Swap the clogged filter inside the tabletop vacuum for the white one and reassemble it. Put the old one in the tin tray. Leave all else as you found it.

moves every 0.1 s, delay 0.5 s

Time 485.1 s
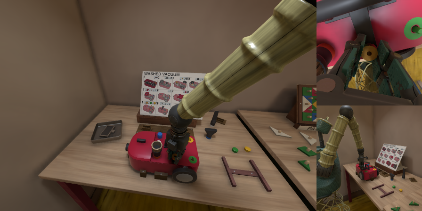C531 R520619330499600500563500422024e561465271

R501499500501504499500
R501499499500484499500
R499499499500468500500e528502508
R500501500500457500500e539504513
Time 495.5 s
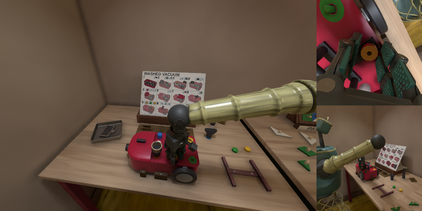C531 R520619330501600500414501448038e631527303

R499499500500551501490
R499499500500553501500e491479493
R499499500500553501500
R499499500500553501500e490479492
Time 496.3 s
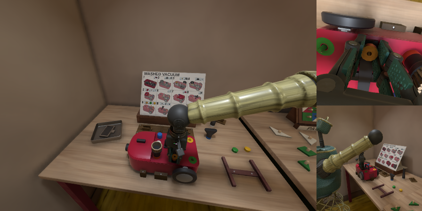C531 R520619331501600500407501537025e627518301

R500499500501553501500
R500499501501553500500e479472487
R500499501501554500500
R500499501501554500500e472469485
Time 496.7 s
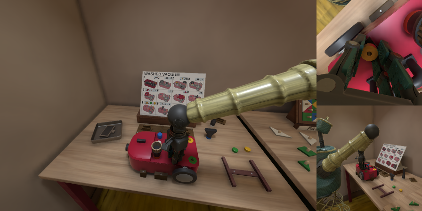C531 R520619330500600499463501593025e621508297

R500499500502553500500e470470484
R500499500501553500500
R500499500501553499500
R500499500501553499500e457470481
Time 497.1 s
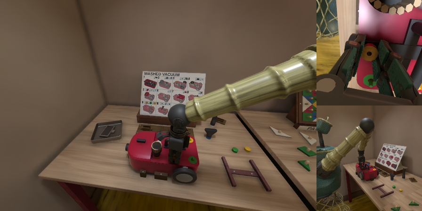C531 R520619330500600499542501591025e613496293

R500499500501553499500
R500499500501552499500e452474481
R500499500501553499500
R500499500501553499500e450480481
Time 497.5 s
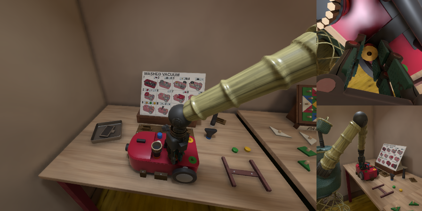C531 R519619330499600499595501532025e600484286

R500499500501552499500
R501499500501553499500
R501499500501552499500e452489483
R501499500500546499500
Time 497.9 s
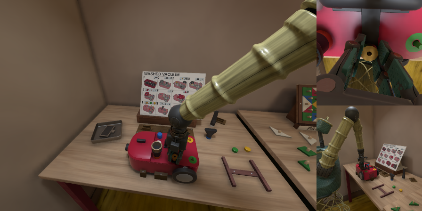C531 R519619330499600499588501453025e582472279

R501499500500537499513
R501499500500521499500
R501499500500504499500
R501498500500485499500
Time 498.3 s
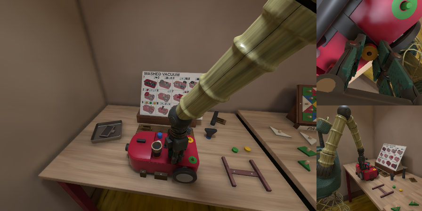C531 R520619330499600500517500401025e557464270

R500499499500469500500
R499500500500456500500e538506512
R500501500500449500500
R500501500500448499500e546512517
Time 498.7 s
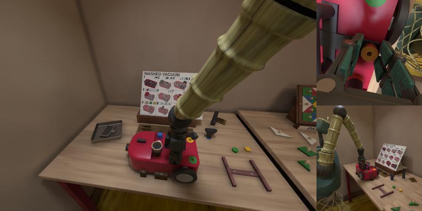C531 R520619330500600500482500402038e548463267

R499500500500448499500
R499500500500447500500
R500500500499447500500e549521518
R500500500499447500500
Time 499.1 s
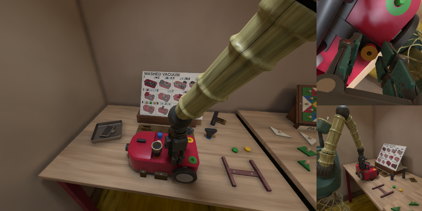C531 R520619330500600500533500406038e557464270

R500500500500447500500e544526518
R499500500500448500500e541527517
R499500500500448499500e538529517
R500501500500447499500
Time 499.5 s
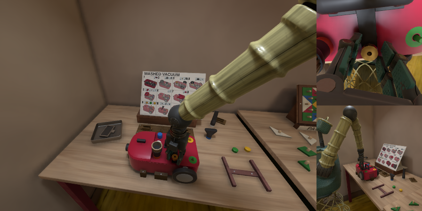C531 R520619330500600500591500459038e577470277

R500501500500448500500e532530515
R499500500500448500500
R499500500500447500500e527530514
R499500500500447500500
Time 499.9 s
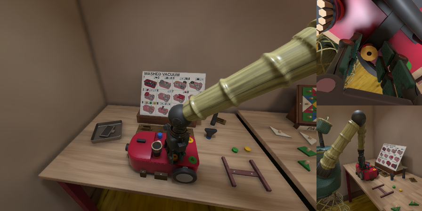C531 R520619331500600500592500538038e597481285

R500500500500447499500e521529512
R500500499500446499500
R500500500499447500500e517526510
R499500500500447500500e515526510
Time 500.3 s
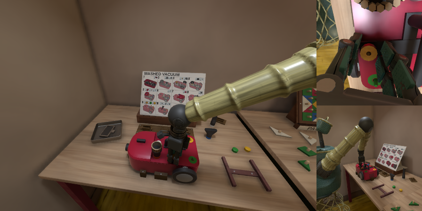C531 R520619331500600500536500593038e611494291

R500501500500447500500
R500501500500447499500e512524508
R499500499500447499500
R499500500500447500500e510523508
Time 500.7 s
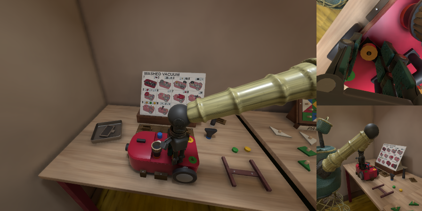C531 R520619331500600500457500590038e621507296

R500500500500448500500
R500501500500453500500e508518505
R499500500500462500500
R499500500500479499500e502510504
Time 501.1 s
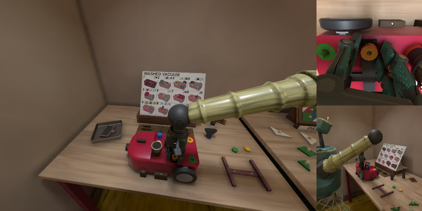C531 R520619331501600500402501521038e628519301

R500500500500493500500
R500500500
hold
R499500500500500499480
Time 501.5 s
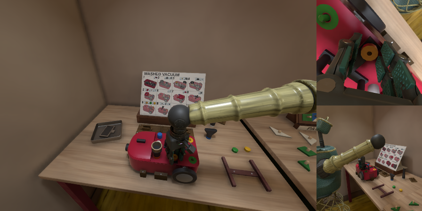C531 R520619331500600500412500453038e631527303

R499500500
R500500500500503500500
R500500500500517501500
R500499500500531500500
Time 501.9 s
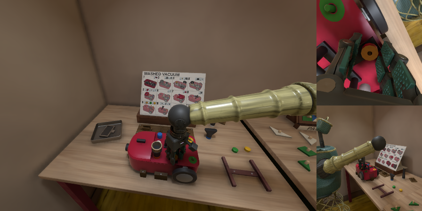C531 R520619331500600500415500448038e632529304

R500499500500543500500e493483495
R500499500500550500490
R500499500500552500500e490479494
R499499500500553500500
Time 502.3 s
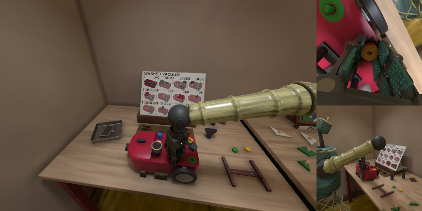C531 R520619331500600500412500452025e632529304

R499499500500553500500e489478493
R499499500500553500500
R499499500500553500500e487476491
R499499500500553500500
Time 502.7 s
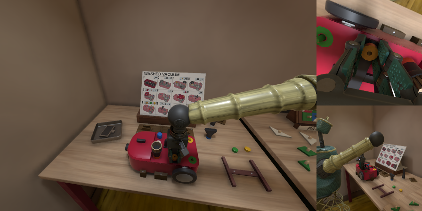C531 R520619331500600500404500527024e628519301

R500499500500553500500e484475490
R500499500500553500500
R500499500501553500500e480472488
R500499501501553500500
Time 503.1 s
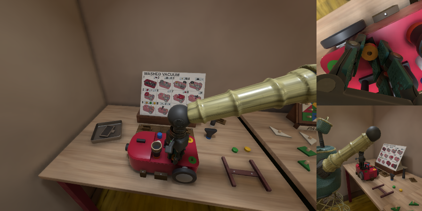C531 R520619331500600500444500583024e624512299

R500499501501553500500
R500499501501553500500e472471485
R500499500501552500500
R500499500501552500500
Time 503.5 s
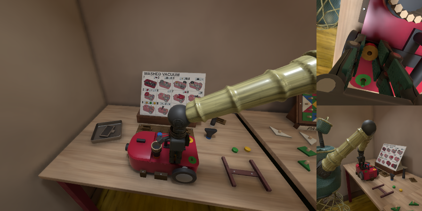C531 R520619330500600499522501598024e616500294

R500499500501553500500e462471482
R500498500501553500500
R501498500501553500500
R501498500501552500500e456476481
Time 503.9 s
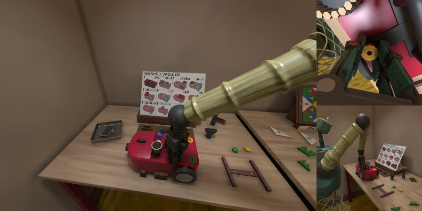C531 R520619330500600499586500551024e605488289

R501498500501546500500
R501498500501540500500
R501498500501536500500e467488485
R500500500500497500500
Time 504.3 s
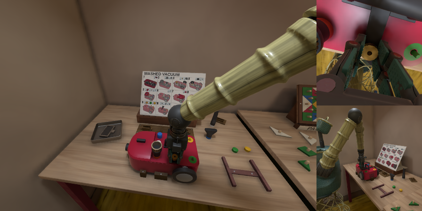C531 R519619330500600499596500474024e588476282

hold
hold
hold
hold
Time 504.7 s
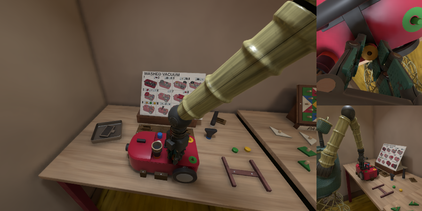C531 R519619330499600499560500420024e571468276

R500500499500499500512
hold
hold
hold
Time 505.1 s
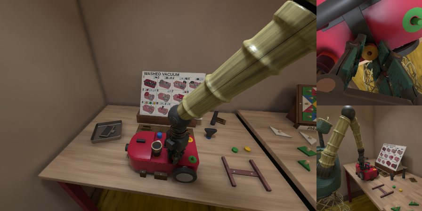C531 R519619331499600499566500425024e571468276

R500499500500499500500
R499500500
hold
hold
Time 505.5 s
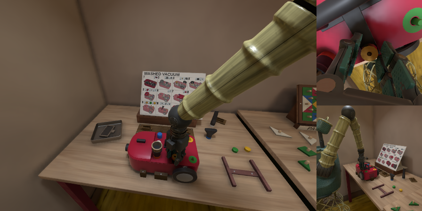C531 R520619330499600499566500425036e572468275

hold
R501489500
R503476501500500500513
R513466504e526493477
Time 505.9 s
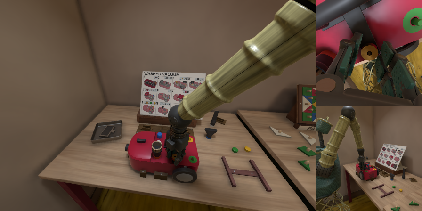C531 R519619330499600499567500426036e572468275

R526463508e536495475
R538473513500501500500e538500480
R546486516e536505487
R549498517500501499500e533509494
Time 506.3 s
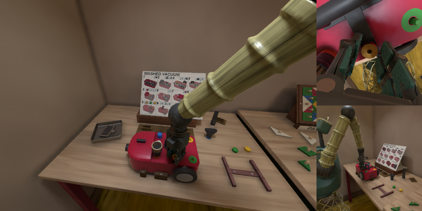C531 R520614330499600499567500425041e574467272

R550506517
R548515516500501499500
R546521516e522513510
R545525516e523515512
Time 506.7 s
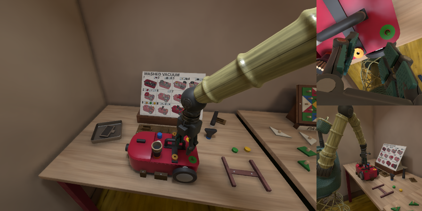C531 R532603335499600500566500425049e586466264

R545525516500501499500e521516512
R545525515e520516511
R545525515e520517511
R545526516501501499500e520518511
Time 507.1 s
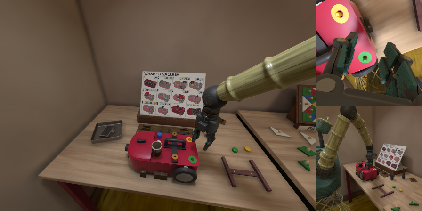C531 R554607342499600499565500424049e600470263

R546526516e521519511
R545526515e521520511
R544525515e520521510
R545525516501501499500e520522510
